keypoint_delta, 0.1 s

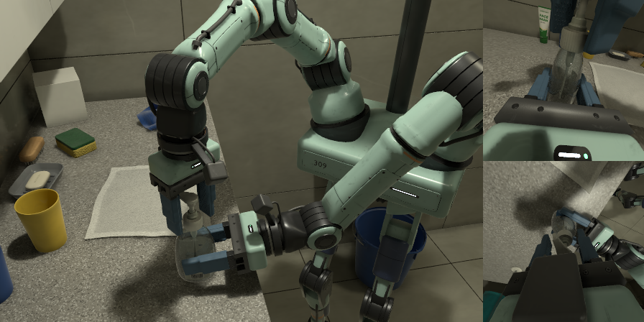R -83 425 492, 0 100 0, 72 0 69, 53. L -91 505 491, -98 14 -14, -14 0 99, 51. Camera 1419, 0 55 84, 100 1 0

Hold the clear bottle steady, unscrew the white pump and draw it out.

R500506500500500500500500500 L500501500501499494499499506
